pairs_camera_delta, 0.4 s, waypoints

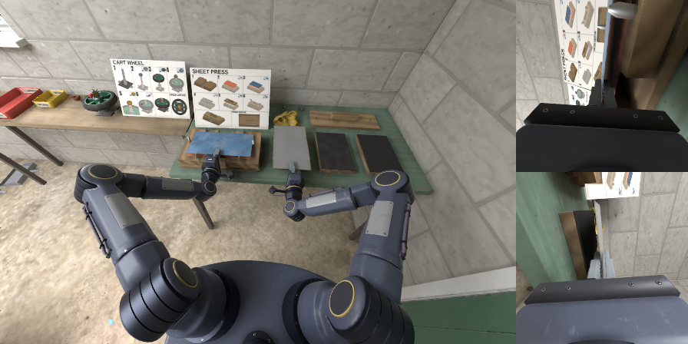R 152 -31 848, 6 -79 61, 0 -61 -79, 3. L -184 -90 874, 8 -73 68, 0 68 73, 3. Base. Camera 719, 0 -60 -80

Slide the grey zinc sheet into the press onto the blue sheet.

R: position x=-7 y=-32 z=-51 rotation rx=+1.3 ry=-9.9 rz=-13.1 grip=-3 | L: position x=-1 y=+5 z=-5 rotation rx=-0.2 ry=+0.1 rz=-0.1 grip=+10 | base forward=-1 left=+0 turn_left=+0.0
